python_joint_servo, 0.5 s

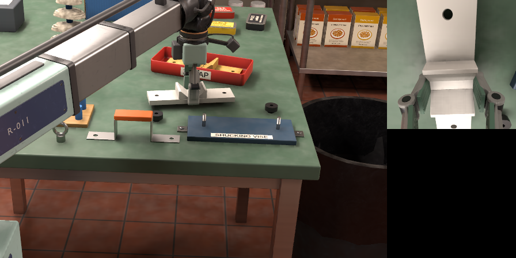R joints 30 95 153 153 0 -95 -131, 711 -382 25, 0 0 -100, -98 -19 0, 53. Torso joints 554. Base. Camera -663 -397 653, 89 0 -46, 2 -100 4
arm.servo_j([0.525, 1.662, 0.153, 0.153, 0.001, -1.658, -2.289])
arm.gripper.move(0.053)
torso.move(0.554)
base.move(0.000, 0.000, 0.000)

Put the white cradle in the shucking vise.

arm.servo_j([0.663, 1.717, 0.140, 0.139, 0.003, -1.712, -2.305])
arm.gripper.move(0.044)
